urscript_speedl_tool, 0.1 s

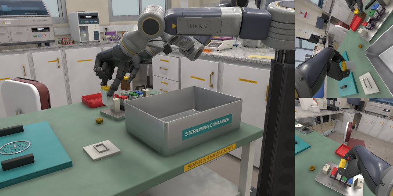R -92 215 960, -37 88 -29, -73 -9 68, 17, tips 15 23 124, 15 66 125, 7 43 65, -10 41 58, -21 40 53. L -123 190 707, -39 90 -19, 58 8 -81, 17, tips 15 -23 124, 16 -66 125, 7 -44 65, -10 -40 58, -21 -40 53. Base. Camera 347, -1 30 95, 100 3 0

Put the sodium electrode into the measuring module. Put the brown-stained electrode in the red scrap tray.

speedl(in_tool([-0.047, 0.236, 0.040, 0.42, 0.06, -0.78]), a=5) # right
rq_move(249) # right
set_thumb([0.000, 0.000, 0.000]) # right
set_index([0.000, 0.000, 0.000]) # right
set_middle([0.000, 0.000, 0.000]) # right
set_ring([0.000, 0.000, 0.000]) # right
set_little([-0.004, 0.010, -0.014]) # right
speedl(in_tool([0.163, -0.187, -0.102, -0.06, 0.01, -0.14]), a=5) # left
rq_move(249) # left
set_thumb([0.000, 0.000, 0.000]) # left
set_index([0.000, 0.000, 0.000]) # left
set_middle([0.000, 0.000, -0.015]) # left
set_ring([0.000, 0.000, 0.000]) # left
set_little([-0.002, -0.003, -0.010]) # left
set_base([0.000, 0.000, 0.00])
